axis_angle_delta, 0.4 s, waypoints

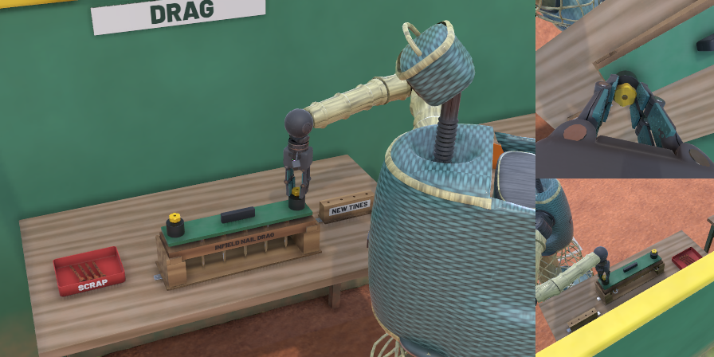R 487 -378 978, 0 0 -100, 99 -11 0, 31. Camera 27 1431 2116, 25 -82 -51, -96 -29 0

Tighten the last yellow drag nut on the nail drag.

position: 0.0 0.0 0.1; rotation: 0.00 0.01 1.00 43.9; gripper: 4.4
